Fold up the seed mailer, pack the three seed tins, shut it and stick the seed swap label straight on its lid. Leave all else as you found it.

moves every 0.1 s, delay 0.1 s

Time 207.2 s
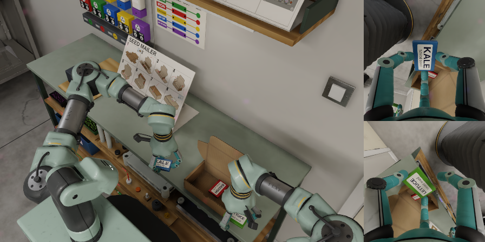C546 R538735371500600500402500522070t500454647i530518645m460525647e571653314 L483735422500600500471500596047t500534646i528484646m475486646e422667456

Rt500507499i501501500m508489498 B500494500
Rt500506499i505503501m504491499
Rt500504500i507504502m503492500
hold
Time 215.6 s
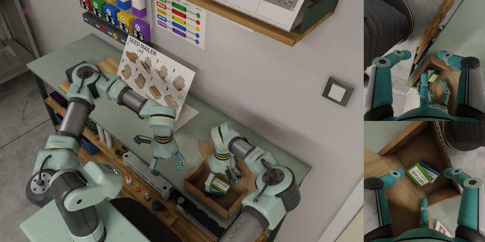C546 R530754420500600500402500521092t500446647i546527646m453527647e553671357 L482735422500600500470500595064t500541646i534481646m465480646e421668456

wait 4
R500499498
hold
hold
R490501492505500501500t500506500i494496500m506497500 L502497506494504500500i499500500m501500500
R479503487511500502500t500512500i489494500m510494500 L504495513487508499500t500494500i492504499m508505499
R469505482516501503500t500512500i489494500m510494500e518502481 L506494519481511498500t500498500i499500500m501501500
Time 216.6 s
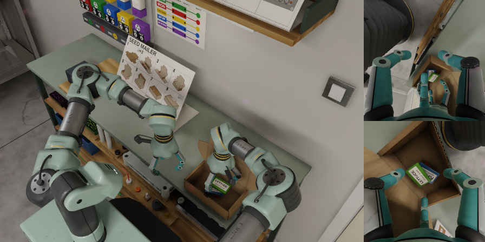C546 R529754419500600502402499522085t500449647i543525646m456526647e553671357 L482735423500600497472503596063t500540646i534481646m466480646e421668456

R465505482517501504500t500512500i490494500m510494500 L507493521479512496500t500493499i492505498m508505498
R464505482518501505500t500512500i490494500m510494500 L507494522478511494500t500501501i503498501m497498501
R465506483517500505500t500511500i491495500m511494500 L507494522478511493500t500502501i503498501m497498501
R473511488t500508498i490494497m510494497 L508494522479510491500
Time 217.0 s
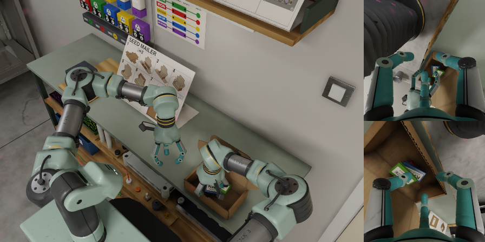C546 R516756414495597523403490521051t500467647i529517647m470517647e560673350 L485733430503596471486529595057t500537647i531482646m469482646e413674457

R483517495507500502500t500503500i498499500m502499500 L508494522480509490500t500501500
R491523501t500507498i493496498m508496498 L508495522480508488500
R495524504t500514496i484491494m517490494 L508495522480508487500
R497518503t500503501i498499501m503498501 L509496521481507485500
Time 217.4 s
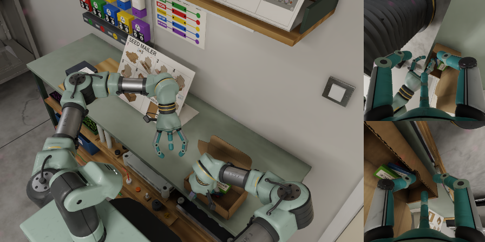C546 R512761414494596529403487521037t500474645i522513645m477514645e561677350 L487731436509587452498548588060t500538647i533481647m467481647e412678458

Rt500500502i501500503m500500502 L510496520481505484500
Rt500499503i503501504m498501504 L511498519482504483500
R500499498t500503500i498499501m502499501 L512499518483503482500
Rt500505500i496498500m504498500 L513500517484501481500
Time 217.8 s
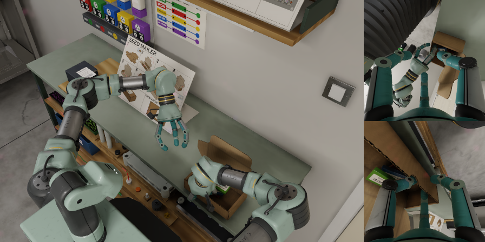C546 R511765414494596529403487521027t500478647i519511647m482511647e560681351 L491730443521571432515566574060t500538647i533481647m467481647e412686458

Rt500505500i496498500m505497500 L515501516485500480500
Rt500504500i496498500 L515502515486498480500
Rt500505500i496498500m504497500 L516502513487497479500
R500500498t500505500i496497500m505497500 L517503512487496479500
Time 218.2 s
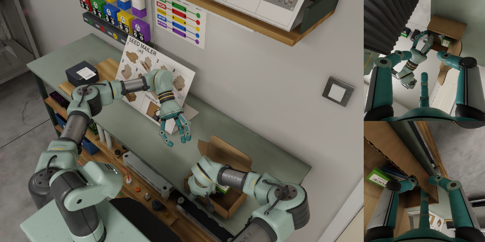C546 R511765414494596529403487521016t500484646i514508647m486508647e560681351 L496730448535553422530572562060t500538647i533481647m467481647e415694458

R500501498t500505500i496497500 L518504510488494478500
Rt500505500i496497500m505497500 L518505509489493478500
Rt500505500i495498500m505497500 L518505508491491478500
Rt500505500i495498500m505497500 L518505508492489479500
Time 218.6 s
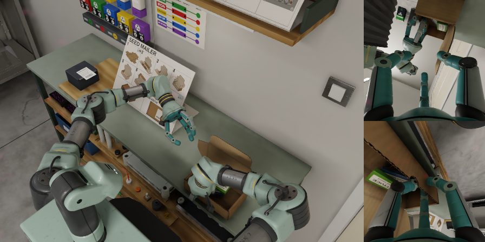C546 R512766414494596529403487521006t500489647i511506647m491505647e560681351 L502731452548534420542572556060t500538647i533481647m467481647e416701457

Rt500506499i500500499m501500499 L518505508493488479500
Rt500508495i489494493m511494493 L518505508494486479500
Rt500519487i475485481m525486480 L518505508495485480500e498527493
Rt500527479i465479467m534481467 L518505508497484481500e496527492
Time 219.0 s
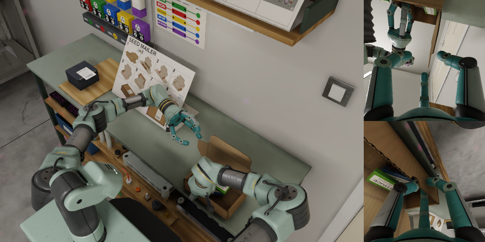C546 R512766414494596529403487521001t500493646i509506647m494503646e560681351 L508733455565515425550565557060t500538647i533481647m467481647e416711455

R500499499t500528479i464479466m534481466 L517504507498484483500
Ri465479467 L513503504499487488500
L507501501499492493500
hold
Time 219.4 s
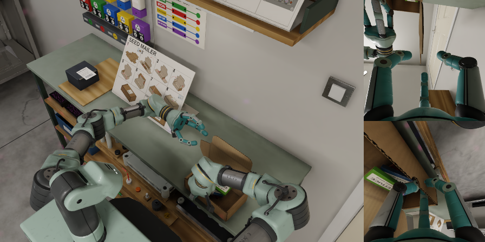C546 R512766414494596529403487521000t500494645i508505646m495502645e560681351 L514734458577501436552558563060t500538647i533481647m467481647e413719453

hold
hold
hold
L509498491500501500500
L519498483500502500500
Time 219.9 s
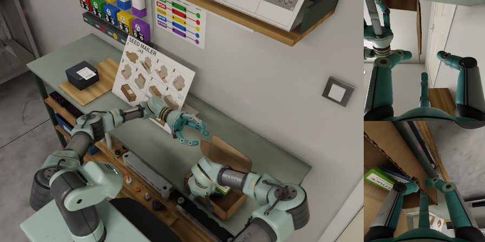C546 R512766414494596528403487521000t500494645i508505646m495502645e560681351 L514734458578500438551557564060t500538647i533481647m467481647e413721452

L528498475500503500500
L531498472500504501500
L531499472500504501500
L529498474501503500500t500496500i497502500m504502500
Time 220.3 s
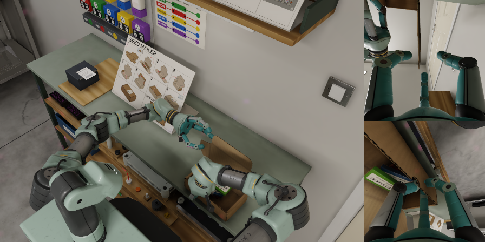C546 R512766414494596528403487521000t500494645i508505646m495502645e560681351 L521734452576499436553557562060t500538647i533481647m467481647e418721452

L520498480505502496500t500492498i491505498m509505498
L510496487509501492500t500497500i498502500m503501500
L501495492513500488500t500492498i490506497m510506497
L497495495514499487500t500502501i502499501m498499501
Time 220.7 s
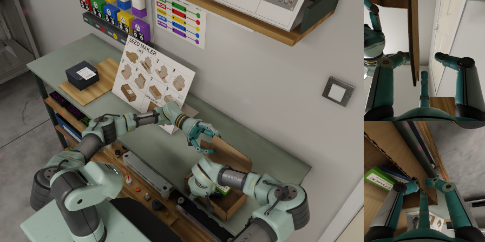C546 R512766414494596529403487521000t500494645i508505646m495502645e560681351 L529734446574500433557551564048t500533646i528484646m472484646e424723451

L496495496515499486500
L497495496515499487500t500503501
L497495495515499487500
L497495495514498488500m500499500
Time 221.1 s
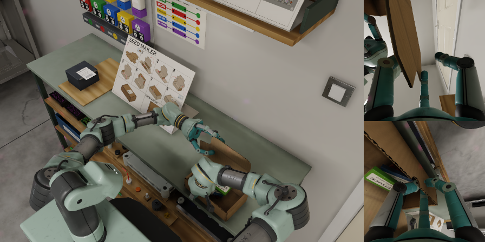C546 R511766414494596529403487521000t500494645i508505646m495502645e560681351 L528733445575499434562534570050t500533647i528483646m472484646e422724450

L496495495514497488500i500501500
L496495495514497489500m501499500
L496496495514496489500t500495499i493506498m507503498
L496496495514497488500t500488496i485511494m515507494
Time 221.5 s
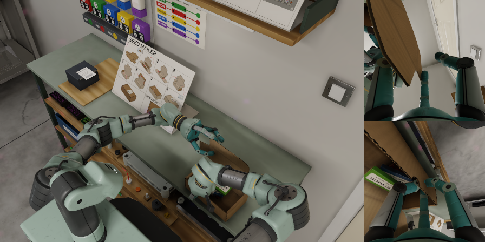C546 R512766414494596529403487521000t500494645i507505646m495502645e560681351 L527732444577500436564512576051t500533647i530480647m472485646e418725450

L495497494515496488500t500482493i476517489m522510490
L496498494516497488500t500489496i481514492m517506494
L496499495516496488500t500493498i483514492m516503495
L496501495516496488500t500512506i507500504m492491506
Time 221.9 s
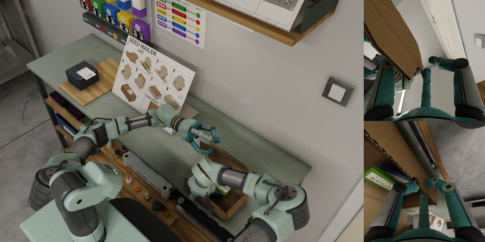C546 R512766414494596529403487521000t500494645i507505646m494502645e560681351 L525731442579500439561492579022t500517641i517486643m481498641e414727450

L496502495516496488500i511498505m490488507
L496502494517496488500t500508504i510501504m496487505
L496501494517495488500t500500501i506503502m499491503
L496501494518494488500i504507501m502491502
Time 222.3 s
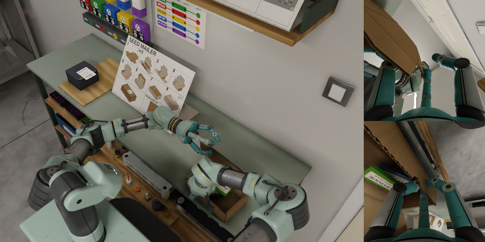C546 R512766414494596528403487521000t500494645i507505646m494502645e560681351 L524731442581500442556471578039t500527647i519479646m474494646e410730449

L496503494518493488500i505509501m502489502
L497503494519493489500t500496500i502513500m507492501
L498504493520492489500t500494498i496515497m512498497
L498504494521492489500t500485494i485520490m523505490
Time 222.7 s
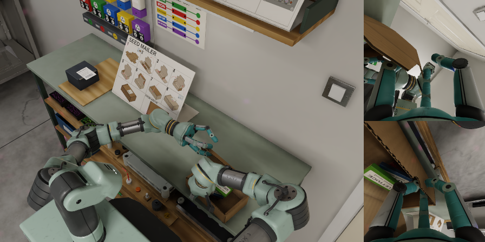C546 R512766414494596529403488521000t500494645i507505646m494501645e560681351 L522731440585499447546451574035t500524647i519480647m476494647e406732447

L498504493521492489500t500481491i477521485m528508486
L497505494521492489500t500487494i484514490m521505490
L497505495521492489500t500488494i484511489m522505488
L498505495521492489500t500496498i490506494m513500494
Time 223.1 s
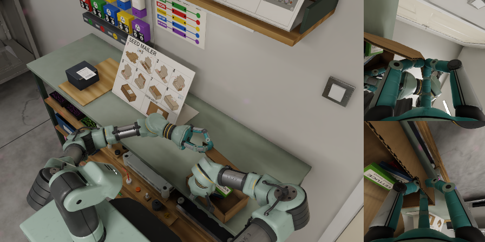C546 R512766414494596529403487521000t500494645i507505646m494501645e560681351 L522732439589500454533431564002t500509640i507495640m490502640e401736445

L498505495522493490500t500497499i492505496m511498497
L499505495521493491500t500494498i490507494m513500495
L499505495521494492500t500487493i482511486m521504488
L500505495520494492500i482511486
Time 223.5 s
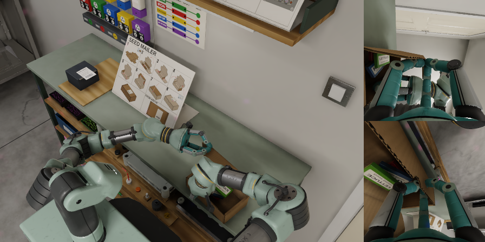C546 R512766414494596528403487521000t500494645i507505646m494501645e560681351 L521733439592500461521416550002t500509641i506496641m490502640e399738443

L500505495520495493500t500488494i484510488m520503490
L501505495518496493500t500490495i487509491m517501492
L501504496513497495500t500491496i489509492m516500493
Lt500492497i491507494m514498495
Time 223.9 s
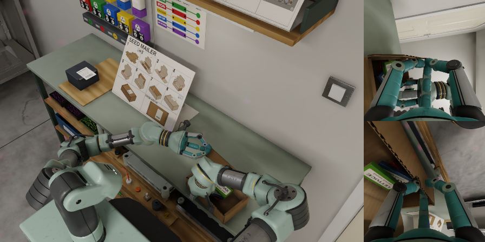C546 R512766414494596529403487521000t500494645i507505646m494501645e560681351 L521734438594500466511406532001t500509642i505496641m491503641e397740441

Lt500494498i494506496m511496497
Lt500497498i497505497m509495498
Lt500499500i500503499m506493500
Lt500501500i502502500m503491501
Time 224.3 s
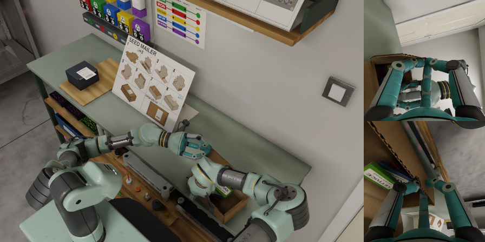C546 R512766414494596529403487521000t500494645i507505646m494501645e560681351 L520735438595499468508404526002t500510643i505495642m491503642e397741440

L502502497497502502500i501501500m501497501
L502501498492505505500t500499500i499500500m500500499
L502499500486508508500t500500499i500499500m499499500e510488509
L502498500482509510500t500501499i502498500m498497500
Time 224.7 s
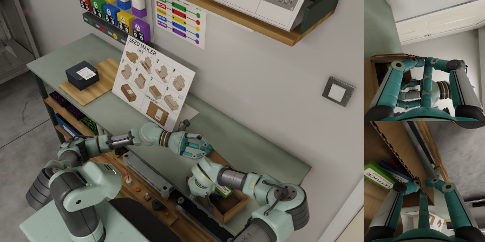C546 R512766414494596529403487521000t500494645i507506646m494501645e560681351 L521735438593500464513406532005t500512644i505495642m489505642e398740442

L502497501480510511500t500503499i504498500m498496500
L501497502480510511500t500508501i509495502m493492502
L501496502480510510500t500511502i514494503m491487504
L501496502480510510500t500507502i516494504m489485505
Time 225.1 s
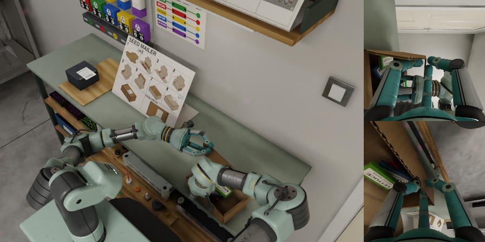C546 R512766414494596529403487521000t500494645i507506646m494501645e560681351 L521734439590502455525415547015t500518644i510492643m484502642e400736444

L502496502480510510500t500503502i515495504m490485505
L502496501480510511500i513497504m493487504
L502496502481509511500t500506501i515495503m492485502
L503496502482508511500i513496501m494485500
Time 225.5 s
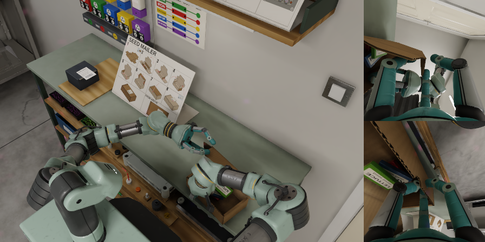C546 R512766414494596529403487521000t500494645i507506646m494501645e560681351 L521733440583500445541433562040t500524647i526485647m472487647e406733447

L504497502484506511500m497488500
L505497501485505512500i506500500m500492500
L506497501485505512500i502502500m502497500
L506496501485505512500i500503500m504499500
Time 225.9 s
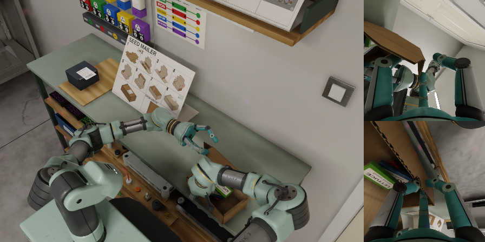C546 R512766414494596529403487521000t500494645i507506646m494501645e560681351 L523732441580500439553451569054t500529647i534482647m469477647e411730448

L506496502485505512500i497503500m505500499
L505496502485505512500i494502500m506502499
L506497502484504513500t500503500i496500500m503501499
L507498502483504514500i497499499m502501499
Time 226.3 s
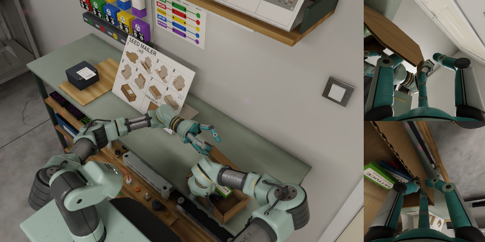C546 R512766414494596529403487521000t500494645i507506646m494501645e560681351 L524732442576500435562472573049t500530647i529484647m473478647e416727449

L508498501482503516500t500503500m501501499
L508498501482504517500m501502500
L507498501485503515500m499505500
L505498500490502509500m498505500
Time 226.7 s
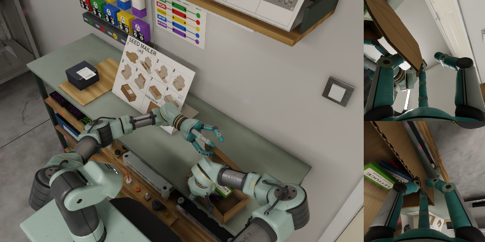C546 R512766414494596529403487521000t500494645i507506646m494501645e560681351 L527732443574500432567495574049t500532647i528484646m474479646e420726450

hold
hold
hold
L499498497504500497500t500499500
L499498495508500493500t500495499i495503499m505503499
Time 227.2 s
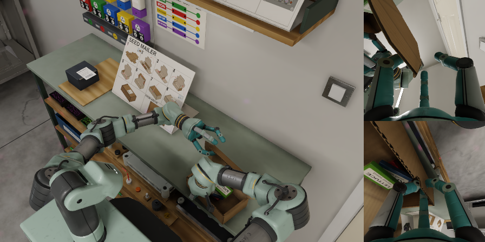C546 R512766414494596529403487521000t500494645i507506646m494501645e560681351 L528731443573499432568504573049t500533647i528484646m472484646e422724450

L499497494512500489500t500498500i499501500m501501500
L499497493513500488500t500495499i494504499m506504499
L499497493514500487500t500501501i501499501m499500501
L499498493513500488500t500499501i499500501m501500501
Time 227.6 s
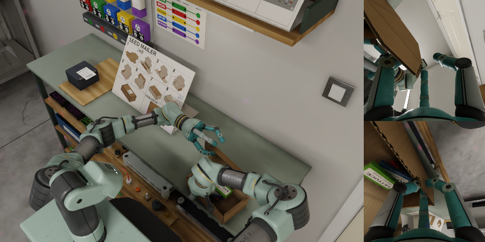C546 R512766414494596529403487521000t500494645i507506646m494501645e560681351 L527731442573500432568490573042t500529646i525486646m475485646e422725450

L498499494513499488500t500497499i497502499m503501499
L497499494513498488500t500499500i500501500m501500500
L496500495514497488500
L496500495514496488500t500499501i499501501m502500501
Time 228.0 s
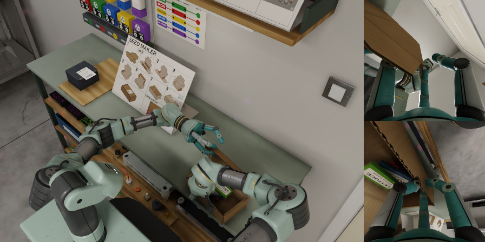C546 R512766414494596529403487521000t500494645i507506646m494501645e560681351 L527731440573500432565471570038t500527646i523486646m476487646e420727449

L495500495514494488500t500495498i495503498m506502498
L495501495515493488500t500488496i487508495m513506495
L495501495515492488500t500501500i500501500m501499500
L495502495516492488500t500501502i502500502m501498502
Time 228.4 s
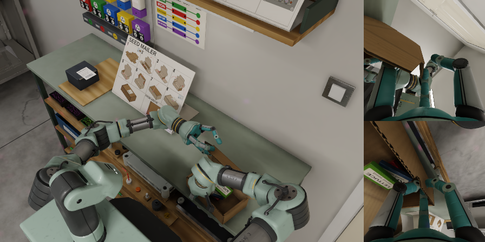C546 R512766414494596529403487521000t500494645i507506646m494501645e560681351 L526731439577500436556452568028t500522645i518488645m479490645e415730448

L495502496516492488500t500500501i500500501m503499500
L495502496517492488500t500491497i492506496m511504496
L495503496518492488500t500501500i503500501m501497501
L495503496518491488500t500501501i503500502m502497501
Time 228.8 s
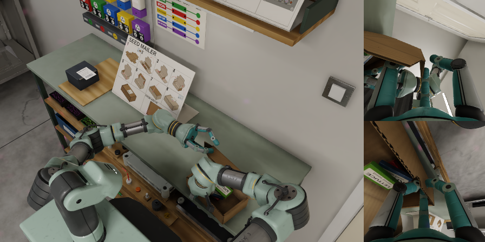C546 R512766414494596529403487521000t500494645i507506646m494501645e560681351 L524732438583500444541432561020t500518645i514491644m481493645e408734446

L495504496519491489500t500500501i500500501m504498500
L496504496519492489500t500491497i491506496m512503495
L497504496519492490500t500485494i484511491m519506491
L498504497519493490500t500500501i503500502m503496501
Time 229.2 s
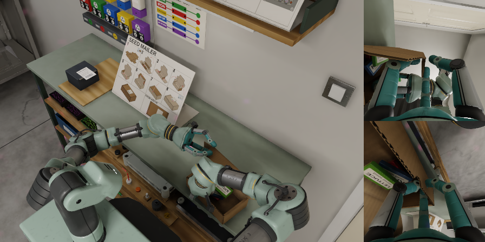C546 R512766414494596529403487521000t500494645i507506646m494501645e560681351 L523733438588500452526416548014t500515644i511493643m483496645e404737444

L498505498519493491500t500503502i504499503m503496501
L498505498519494491500t500501501i499501500m506497499
L498504498520494491500t500504502i505498503m499495502
L498504498519495492500i507497503m499491503
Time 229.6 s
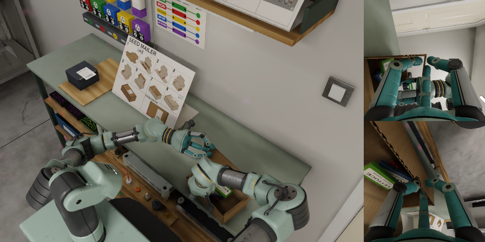C546 R512766414494596529403487521000t500494645i507506646m494501645e560681352 L522734437591500458514406531010t500514645i509494644m485499644e401740442

L499503499514496494500i509496504m499489503
Ri467479468 L499503499508498497500i509498503m499488503
Li509499502m499487502
Li508499502m498489502
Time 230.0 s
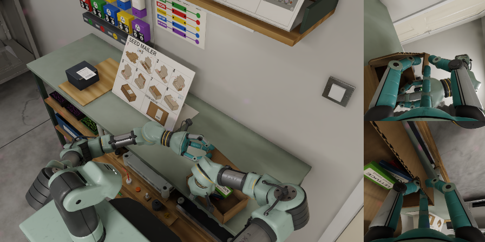C546 R511766414494596529403487521000t500494645i507506645m494501645e560681351 L522735437593499462507402518018t500518647i513490646m484497646e400741440

Lm499489502
Li505500501m500489502
Lm501489502
Lm501489501
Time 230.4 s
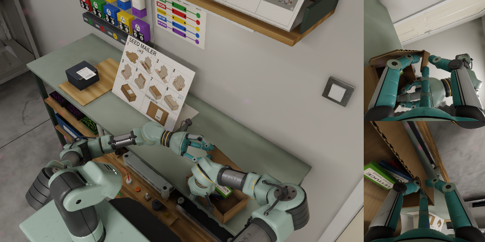C546 R511766414494596529403487521000t500494645i507506646m494501645e560681351 L521735437593499462506402517022t500518647i518490647m483492647e399742440

Li502500501
Li501500500m501492500
Lm502493500
Li500501500
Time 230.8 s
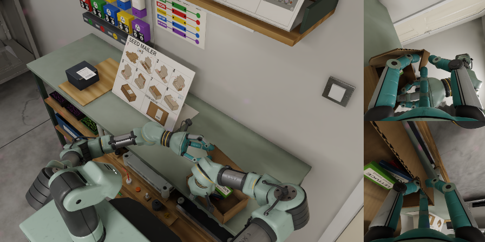C546 R511766414494596529403487521000t500494645i507506646m494501645e560681351 L521735437593499462506402517023t500518647i518490647m483489647e399742440

L501502499m502494500
L501503499i500501500m503495500
L501504499i499500500
L500505499m503496500
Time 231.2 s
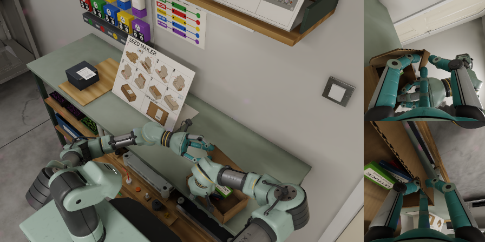C546 R511766414494596529403487521000t500494645i507506646m494501645e560681351 L522736437593499462506402517022t500518647i517492647m483489647e400742440

L500504499i499500500
Lt500501500i501499500m501495500
L501500499496502503500m501495499
L502497499490504505500t500501500
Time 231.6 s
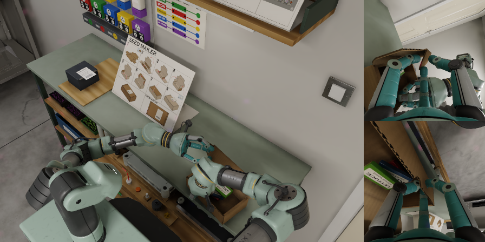C546 R511766414494596529403487521000t500494645i507506646m494501645e560681351 L522737437593500462506402517022t500519647i517491647m484489647e400742440

L503494500485506507500m501496499
L504493500483507508500
L504492500483507509500m501497500
L504492500483507509500t500503499i502499499m499497500
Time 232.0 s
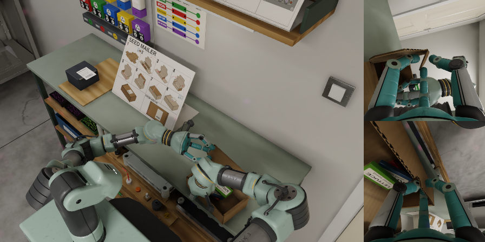C546 R511766414494596529403487521000t500494645i507506646m494501645e560681351 L522736438590500457513405529024t500520647i518490647m483488646e402740441

R502498498500499500500 L505493500483506509500t500504500i503498500m497496501
R504498498500497500500 L506494499483504509500i503498500
R507497498500496500500 L506495500483502510500m497497500
R508497498500495500500 L506495500483501510500m498498500
